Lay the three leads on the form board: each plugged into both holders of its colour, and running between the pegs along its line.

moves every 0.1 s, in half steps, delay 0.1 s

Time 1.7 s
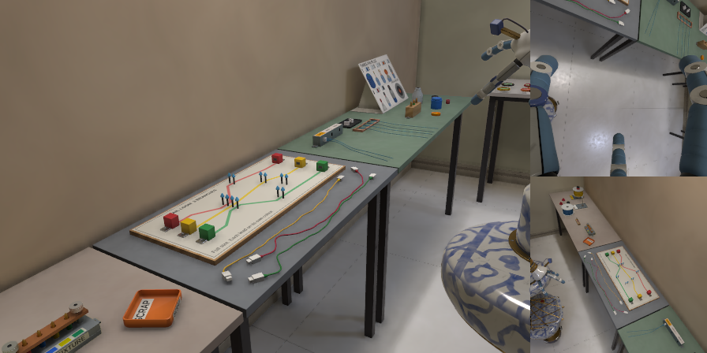C522 R623553490476573563580478556142t500418647i571541647m429541647e602484381

hold
R500498500t500506500i495497500m505497500
Rt500512500i490494500m510494500
R500498500t500511500i490494500m510494500
Rt500509499i491495499m509495499
Rt500506500i491495500m509495500
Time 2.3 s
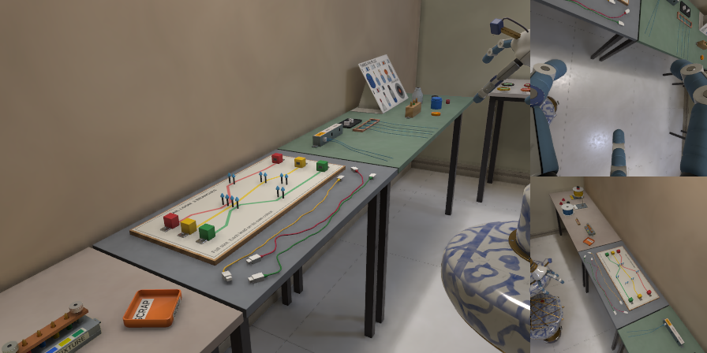C522 R623553490476573563580478556123t500430647i560535647m440535647e602484381

Rt500505500i490495500m510495500
Rt500506500i490494500m510494500
Rt500507500i490494500m510494500
Rt500508500i490494500m510494500
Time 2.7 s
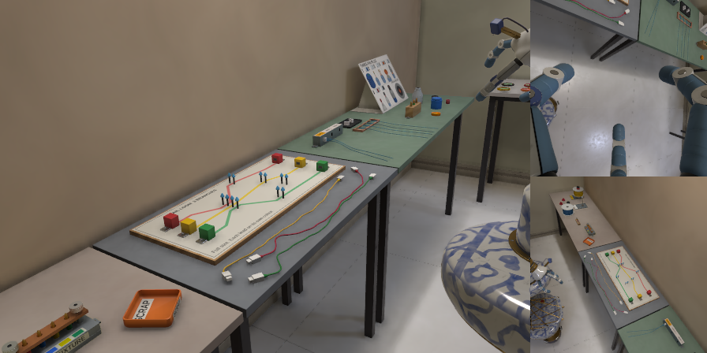C522 R623553490476573563580478556100t500438647i548528647m452528647e602484381

Rt500508500i490494500m510494500
Rt500508500i490494500m510494500
Rt500508500i490494500m510494500 B502499500
Rt500508500i489494500m511494500 B506496501
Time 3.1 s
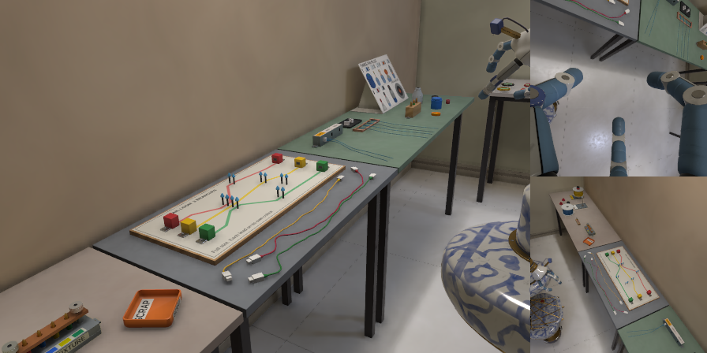C522 R623553490476573563580478556075t500448647i536521647m464521647e602484381

Rt500511500i489494500m511494500 B514492503
Rt500512500i489494500m511494500 B522488504
Rt500512500i495497500m505497500 B529485505
Rt500512500i495497500m505497500 B534482506
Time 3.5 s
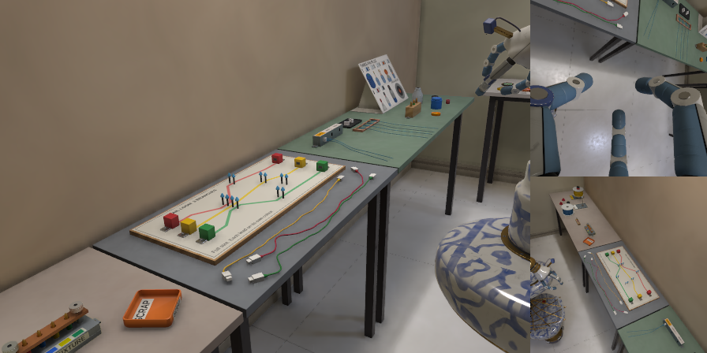C522 R619553497475573563580478557047t500462647i524514647m476514647e599484389

Rt500513500 B540478508
Rt500502499i495497498m505497498 B545475509
Rt500505498i491495496m509495496 B549474509
Rt500501500i499499500m501499500 B551473510
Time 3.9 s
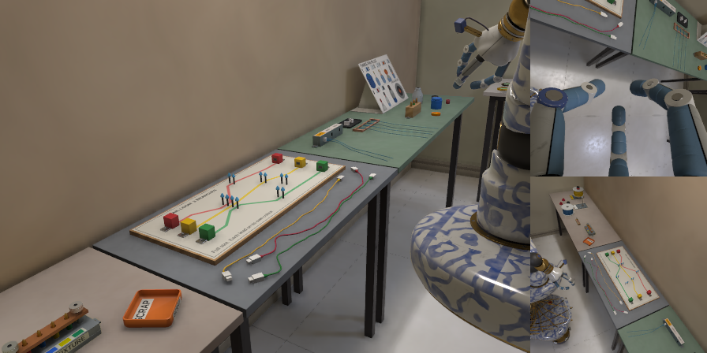C522 R610553516474573563578478558032t500472646i519511646m481511646e591484408

Rt500506499i497498499m503498499 B552472510
Rt500508498i493496497m507496497 B553471510
Rt500501500i504502501m496502501 B552471509
B550473509
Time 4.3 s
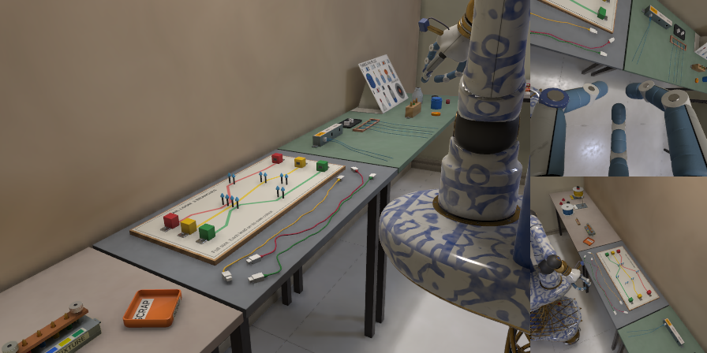C522 R598553538472573562577478561018t500480645i513507644m487507644e582484430

Rt500497502 B547475509
B544477509
B539479507
B532482506
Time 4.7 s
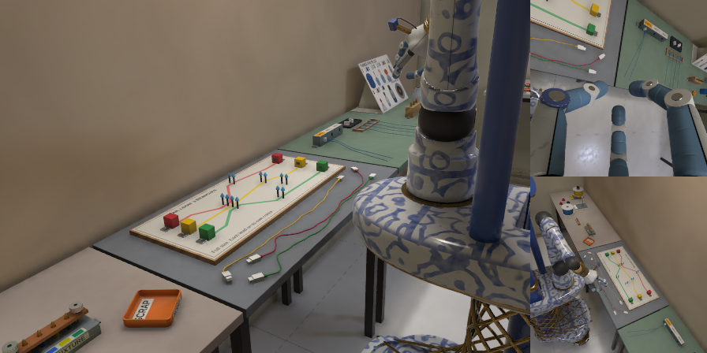C522 R586553558470573561575478563031t500477647i520511646m480511646e574484449

B525486505
R501498498 B518490504
B512494502
hold
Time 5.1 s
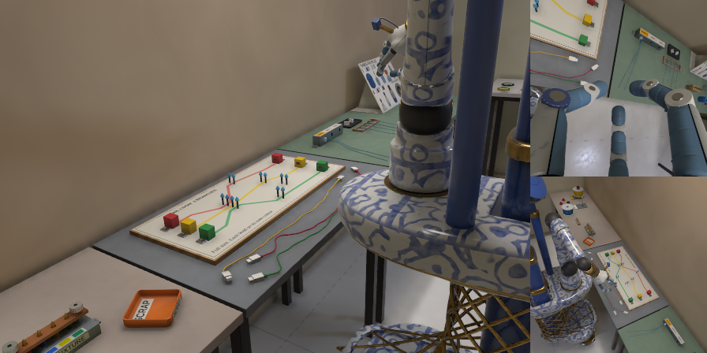C522 R580553568470573561574478564031t500477647i520511646m480511646e570484457

hold
hold
hold
hold
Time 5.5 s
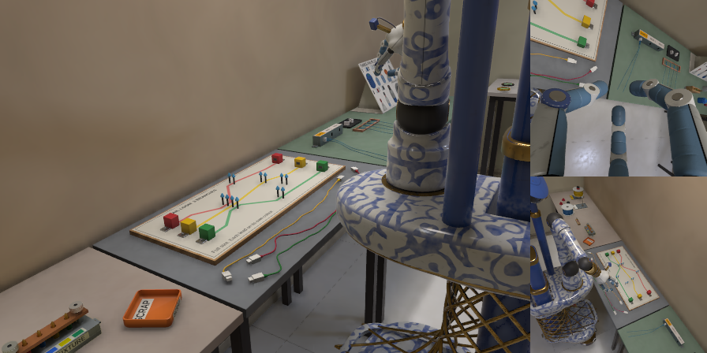C522 R580553568469573561574478564031t500477647i520511646m480511646e570484457

hold
hold
R500508500497498498500
R496524499490492493500
R494544498481484485500
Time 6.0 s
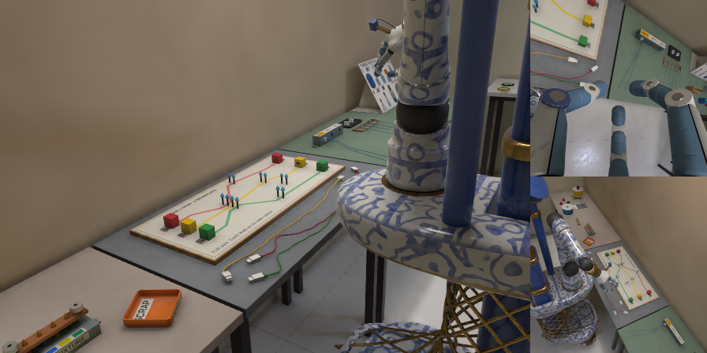C522 R579555568470576558572479566031t500477647i520511646m480511646e570484459

R491562496474476477500
R491578491466468471500
R492590487460460470500
R493596485458450466500
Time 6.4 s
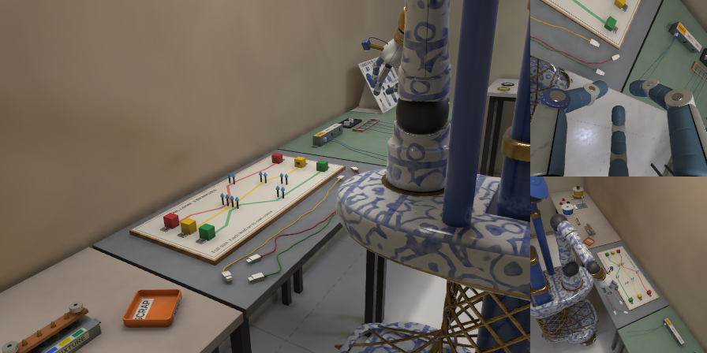C522 R578571565475591533551484584031t500477647i520512646m480511646e575480473

R494600484456442465500
R495598487458434466500
R491592491463428469500e543512628
R487586501470424474500e547524628
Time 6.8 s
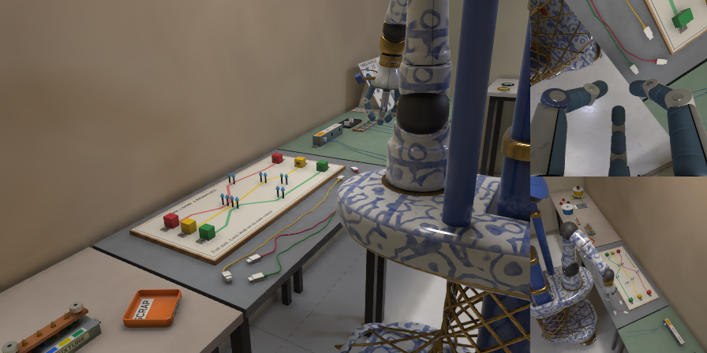C522 R577592561493600496505504600031t500477647i520512646m480512646e583480499

R479580512477424481500e554536626
R468576524484422489500e552546622
R455570532492426494500e550556610
R445562540500430500500e548562599
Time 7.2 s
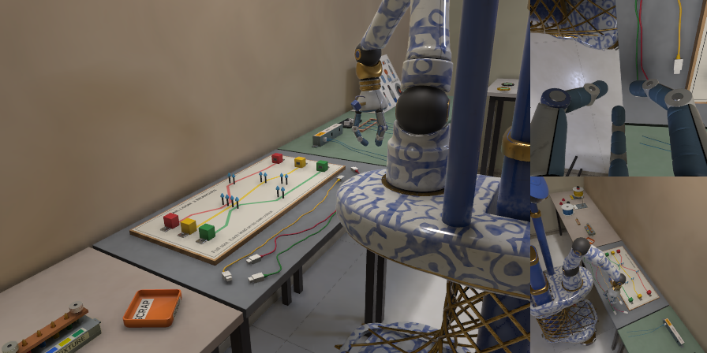C522 R571608565508598484453518587031t500477647i520512646m480512646e594489524

R436554546507438507500e544564587
R431542547511448512500e539562574
R431532542512456514500e534558560
R439522538514466512500e528552547
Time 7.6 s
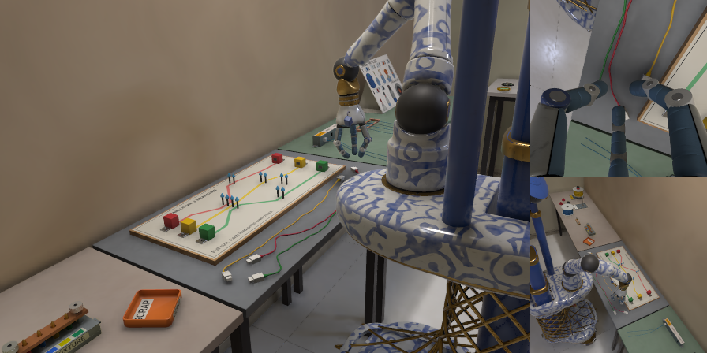C522 R557617575506600492423510563031t500477647i520512646m480512646e602502541

R449514530512474511500e523542533
R463508521510484510500e517530521
R479504512505490506500e510516510
R494500505503496502500e505506503
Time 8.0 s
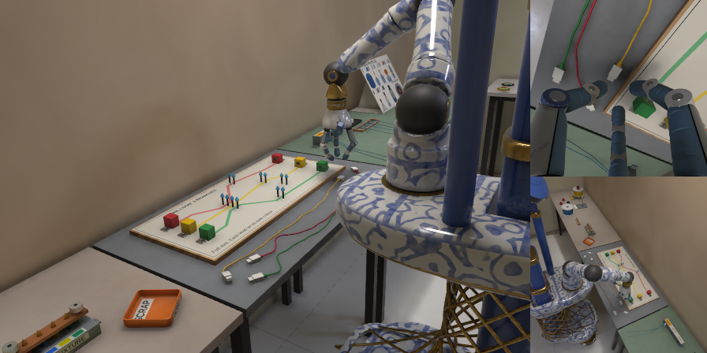C522 R548619580500600499414501552031t500477647i520512646m480512646e606510546

R499500502e503500500
Re501498498
hold
R500502500
R502512497500502500500
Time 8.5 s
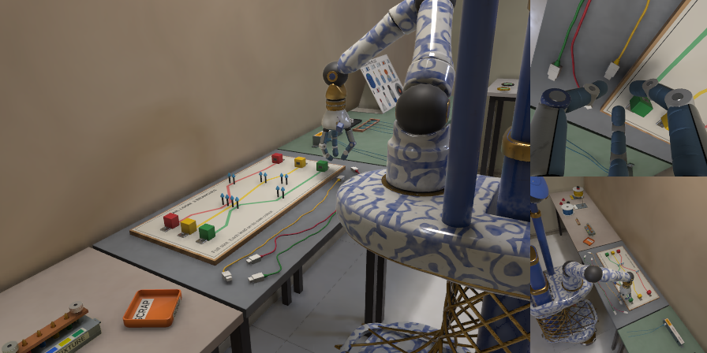C522 R548619580500600500414500551031t500477647i520512646m480512646e606510547

R502526494499504502500
R504542491499506502500
R505550489500506500500
R504542491
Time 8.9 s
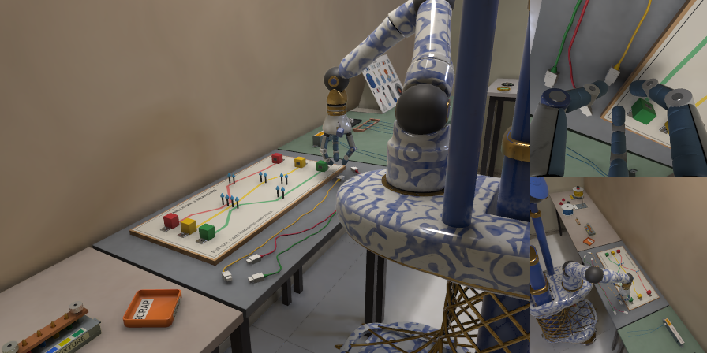C522 R549626579500600499416500554031t500477647i520512646m480512646e605512549

R502528494500502500500
R502514497
hold
R500500500
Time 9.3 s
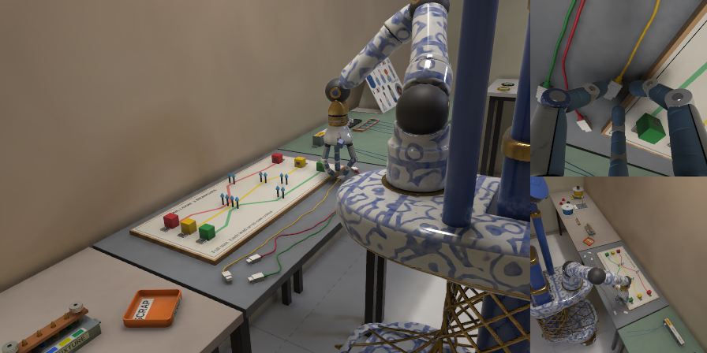C522 R549631577500600499417500555031t500477647i520512646m480512646e604514551

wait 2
R500508500
R500518500
R500522500
R500518500
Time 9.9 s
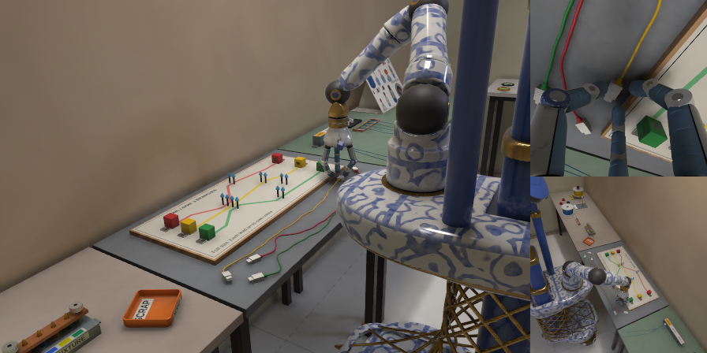C522 R549634577500600499417500555031t500477647i520512646m480512646e603515552

R500516500e501512508
R500514500e501512508
R500508500
hold
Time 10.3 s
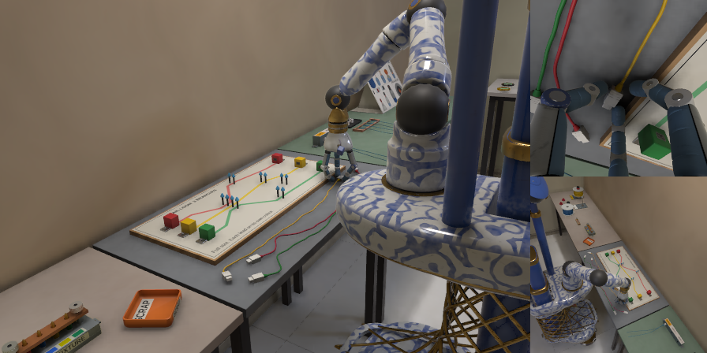C522 R549637577500600499417500555031t500477647i520511646m480511646e603517554

Rt500503500i498499501m502500501
Rt500505500i496498500m504499500
Rt500505500
Rt500505500i495498500m505498500
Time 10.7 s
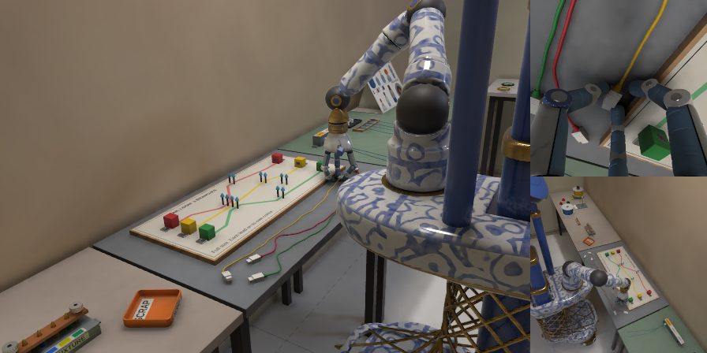C522 R549637577500600500417500555026t500480647i518510647m481510647e603517554

R500502500t500500499i496498500m500501500
Rt500499500i496498500m499500500
Ri496497500
Ri496497500
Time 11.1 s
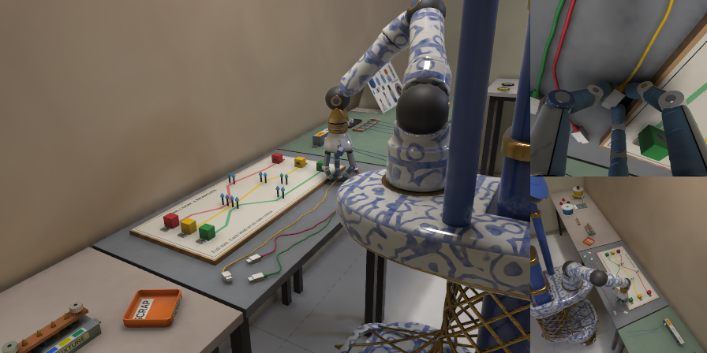C522 R549637577500600500417500555022t500480647i514508647m482510646e603517554

Rt500501500i500499500m501500500
Rt500505498i496497497m506497498
Rt500509496i491495494m511494495
Rt500511495i487493493m513493494
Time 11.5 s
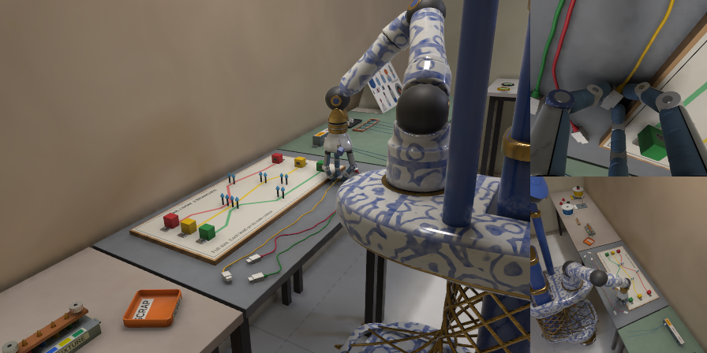C522 R549637577500600499417500555018t500481646i512507646m485509646e603517554

Rt500511495i490493494m509494495
Rt500508497i496494498m501497499
Ri498494498
Ri498493498
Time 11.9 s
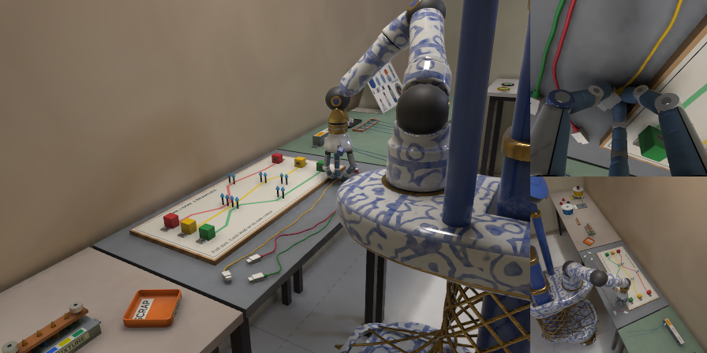C522 R549637577500600499417500555013t500482646i508507645m489508644e603517554

Rt500509496i496492496m502495498
R500498500i493494496m506495497
R500482500t500508497i494495497m504496498
R497462500502500501500
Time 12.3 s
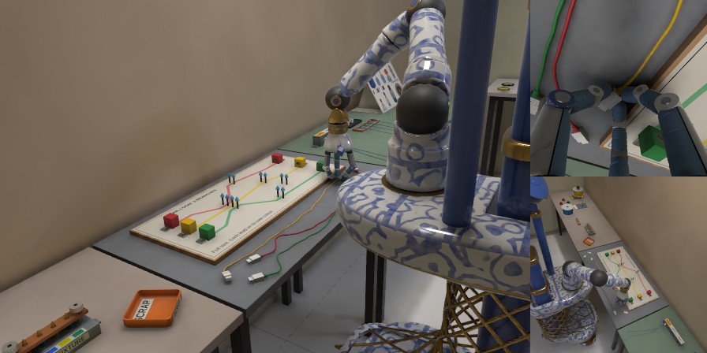C522 R549637577500600499417500555013t500482646i508507645m489508644e603517553

R489442505505498503500
R479432509509496504500i495494496e505462469
R460440518517492507500
R442458527522490511500t500509496i493493495m506495496
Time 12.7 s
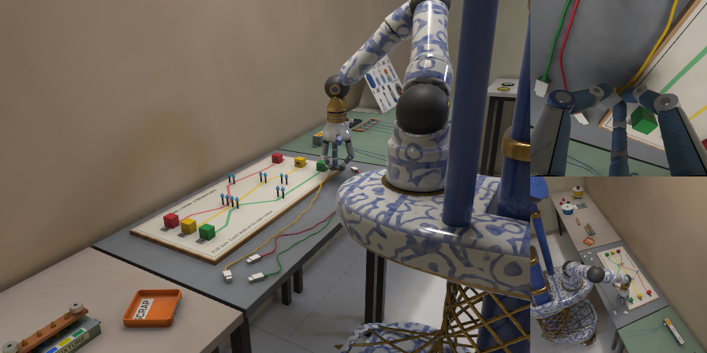C522 R546624579498600505416495554013t500482646i508507645m489508644e603509547

R423472534524488512500i494494496m505496497
R416480539520486509500t500508497i495495497m504496498e458500512
R416488539508486503500t500509496i494494496m505495497e458526532
R421498540493488495500t500510496i492493495m506494497e456550549
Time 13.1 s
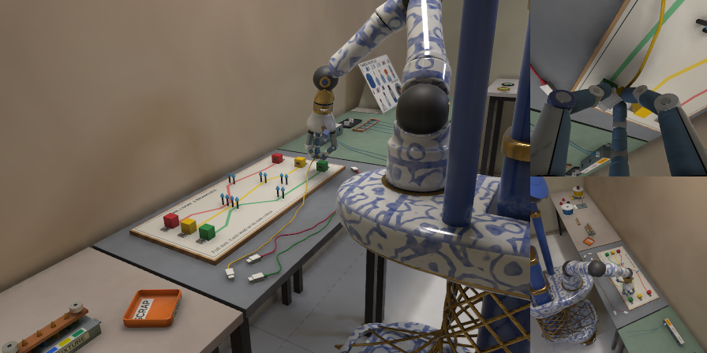C522 R530619586490598518412483544013t500482646i508508645m489508644e595509550

R430508537481490489500t500509496i494493496m505495497e448566556
R441516532476492486500t500508497i495494497m503496498e442574555
R454522524478492487500
R465526519482494490500
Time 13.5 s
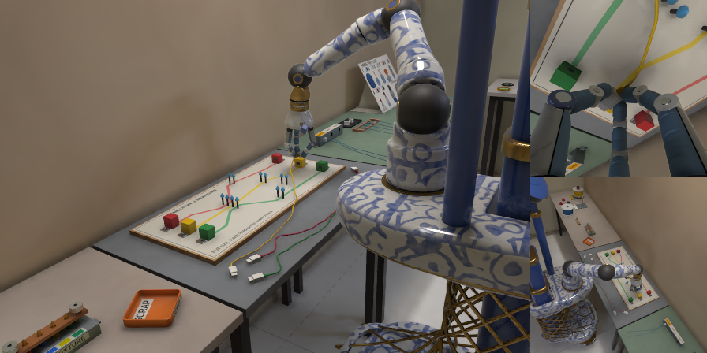C522 R516621593497600504408496539013t500482647i508507645m489508644e583524561

R480530515489496495500i495494496
R492534511495498497500
R500534507498500499500
R501530506
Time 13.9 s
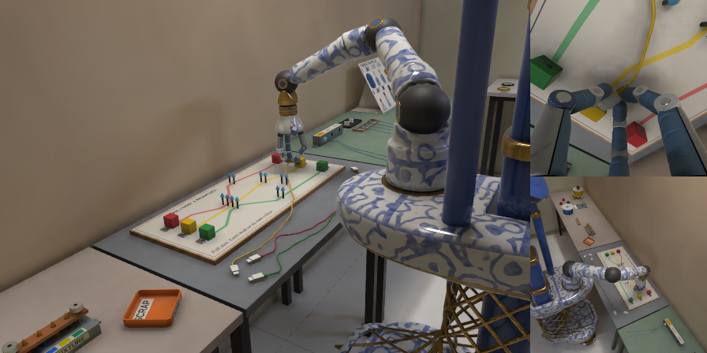C522 R513628596501600496407503537013t500482647i508507645m489508644e578531564

R500518503
R502506501
hold
hold
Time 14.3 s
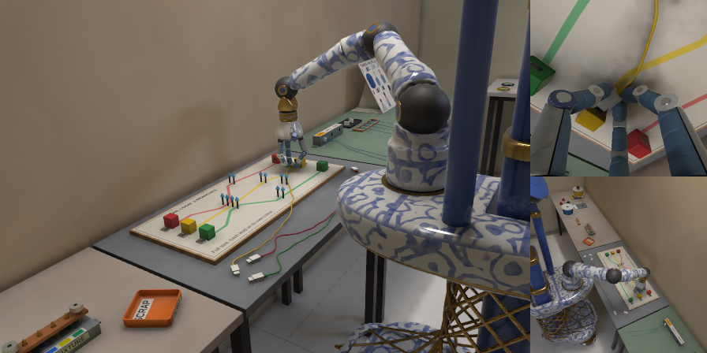C522 R513631596501600496407502537013t500482647i508507645m489508644e578533565

R502502501502498501500
R505502503500496503500
R507502505
R505500506
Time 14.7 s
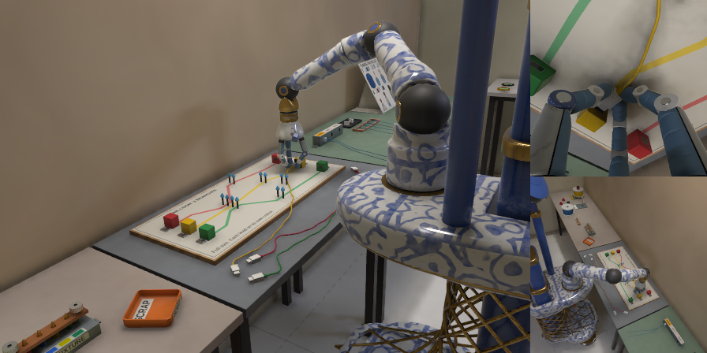C522 R513631597500600496407501536013t500482647i508507645m489508644e579533565

R505500506
R505500506
R507500507
R506500509t500509496i494493496m505495497
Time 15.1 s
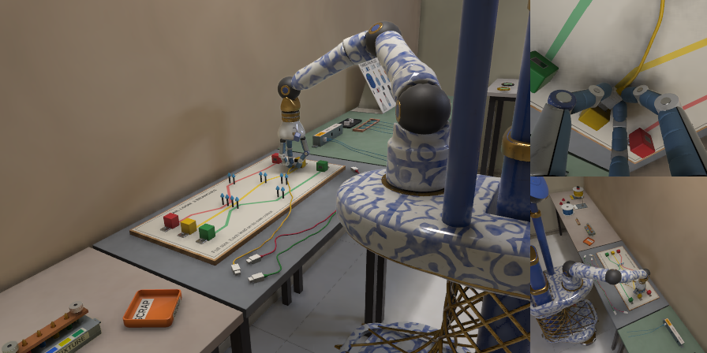C522 R514631598500600496406501535013t500482647i508508645m489508644e579533565

Rt500510495i492492494m506494496
R505500506i490491493m506493495
Rt500511495
Rm505493496
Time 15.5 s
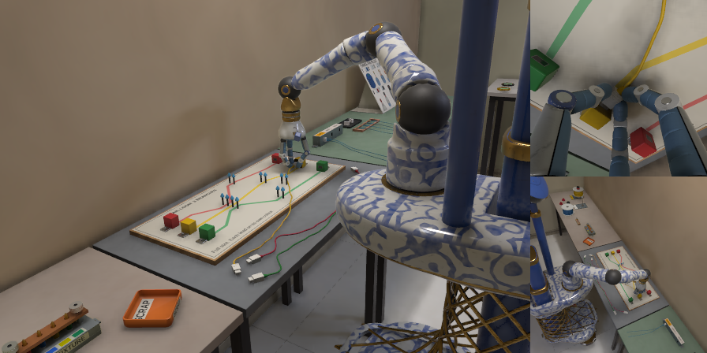C522 R514631598500600496407501535012t500483646i509508645m491508644e579533565

Rt500512494i488490492m507491495
R506500509t500514493i485489490m509490493
R508500513m510490493
R511500515
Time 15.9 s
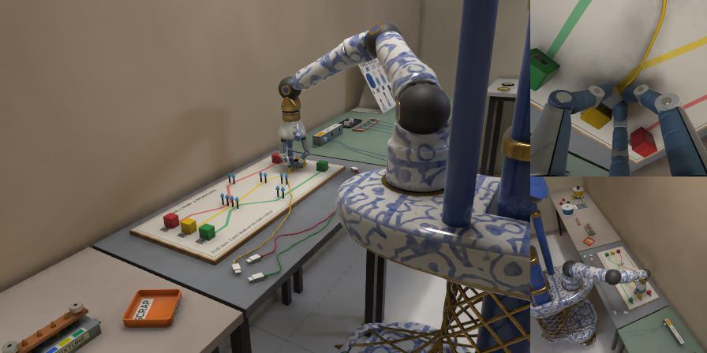C522 R515631598500600496406501535012t500483646i509508645m491508644e579534565

R515498518m509490493e509508504
R515500518
R513500519
R517500521t500514493m510490493
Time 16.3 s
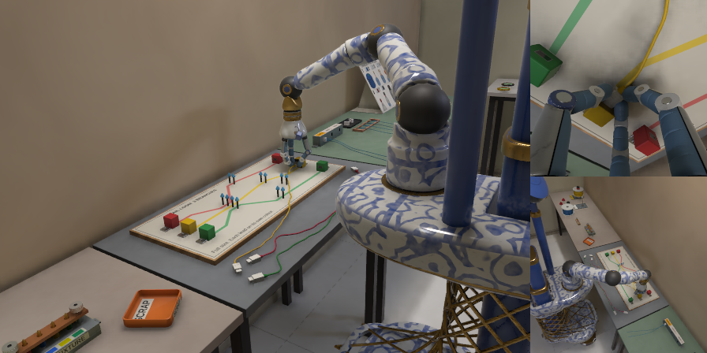C522 R515631600499600495406501535012t500483646i510508645m493509643e581535565

R517500524
hold
hold
R509502511
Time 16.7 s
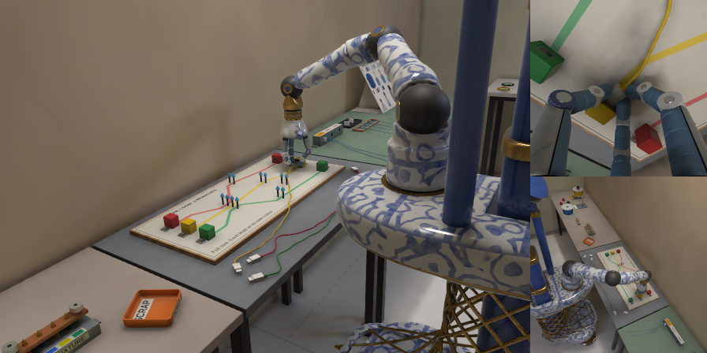C522 R516631600499600495406501535013t500483646i514509646m496509642e581535566

R505502503
R500502497
R496502492
R494500491
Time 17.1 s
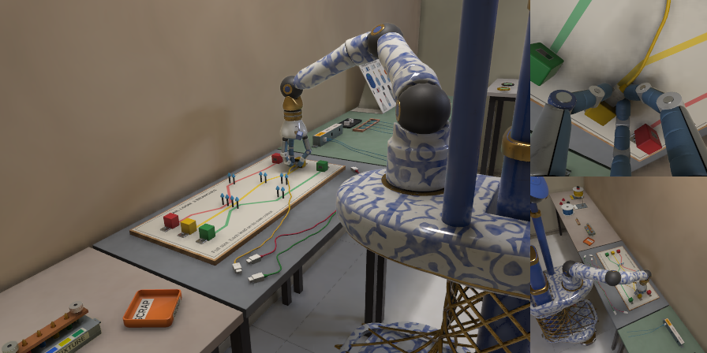C522 R516631600499600496407501536012t500483646i511508646m495509643e580534565

R494500491
Ri486489491m510490492
hold
Ri489490492
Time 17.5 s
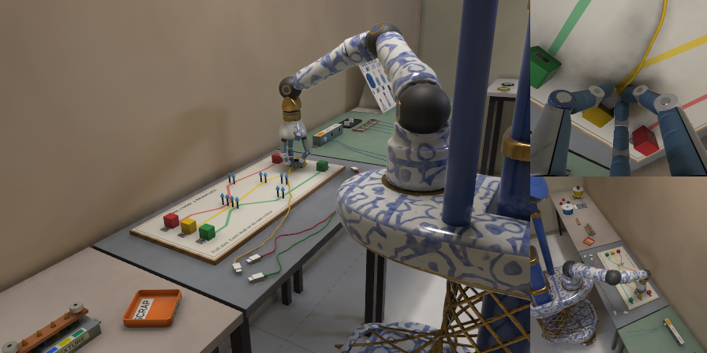C522 R515631599500600496407501536010t500483646i508507645m493509643e580534565

R498500496
Rt500511495i492493495m508493494
R500500497t500504498i497497498m503497498
R501500498t500499500i501500500m499500500
Rt500499500i502500500m499500500
R500500500t500498500i502501500m499500500
Rt500498500i503501500m498501500
Rt500496500i505502500m496502500
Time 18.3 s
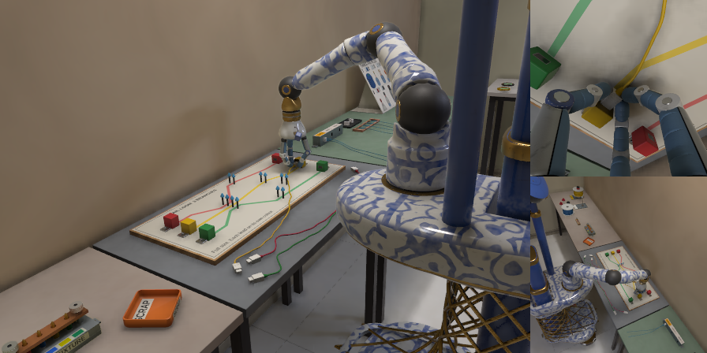C522 R515631599500600496407501536015t500480646i509509645m491510643e580534565

Rt500497500i504501500
R500496500500498500500t500499500i504501501
R500478497500492500500i505502501m495500502
R497458493500486500500t500501500i505501501m495499502
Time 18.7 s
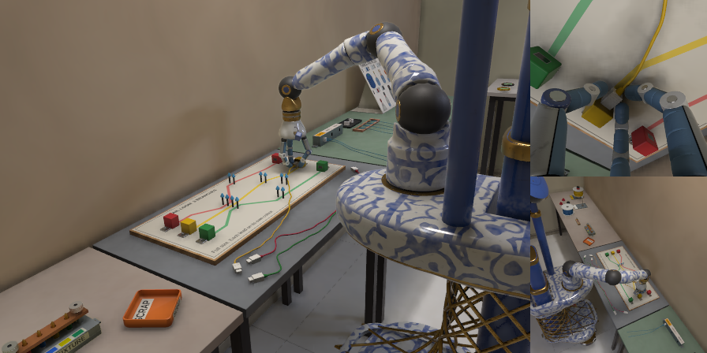C522 R515630599500600496406501533023t500478646i514510645m487512644e580533565

R489448480505478503500i504501501m495499502e511470488
R479450468511472505500e514462483
R464464448520464509500m498500501e512452476
R447478429527456514500i501500500m498500501e503446471
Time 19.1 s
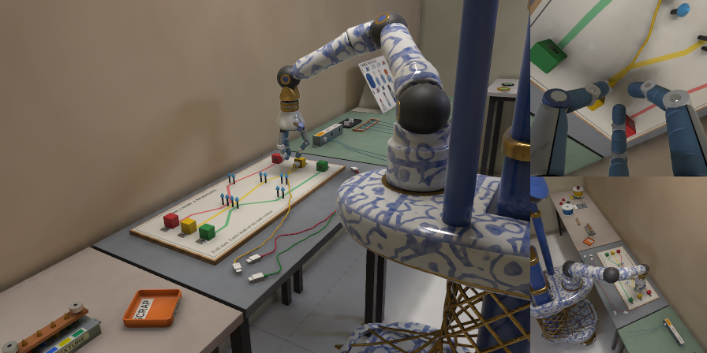C522 R511620592496600505401496514027t500478646i518511646m483511646e582525561

R439484416532450517500e494442467
R437484409533448519500e486442464
R436484406535448520500e478446462
R435486405534446521500e469454464
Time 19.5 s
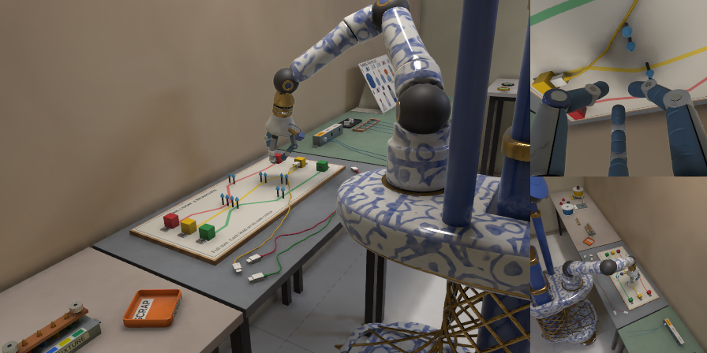C522 R497617574478594524404484475028t500478646i519511646m481511646e579513554

R437486405531446519500e467466470
R440488401530444516500e467482481
R441490395528442512500e467498494
R445492391526440508500
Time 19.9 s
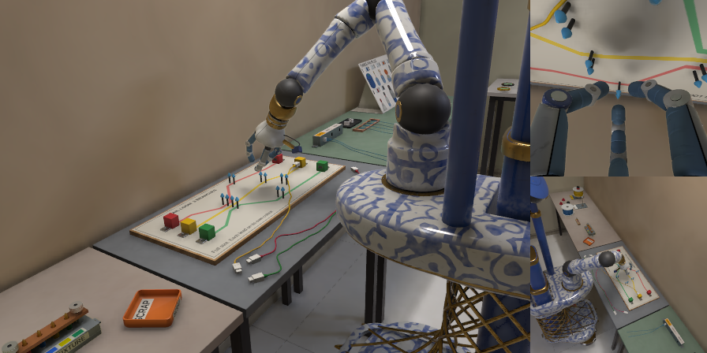C522 R484614554456584531425484436028t500478646i519511646m481511646e572508549

R452494388523438502500
R459498384521438495500
R466500381517438490500
R473504378511440484500
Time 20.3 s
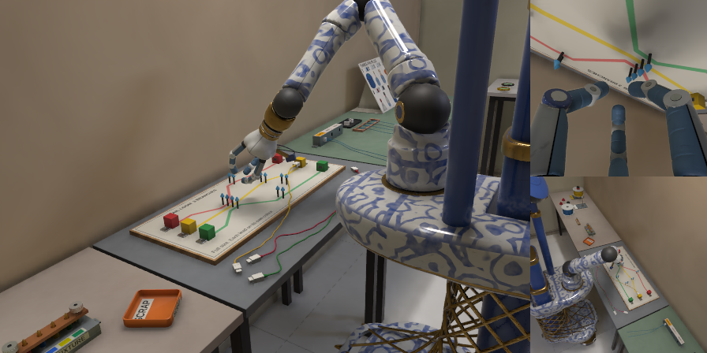C522 R475614529446581521460497409028t500478646i519511646m481511646e561507545

R480506379509442477500e437474444
R486508378508444471500e434474437
R491510377507446466500e431486442
R494512376505446462500e428510459
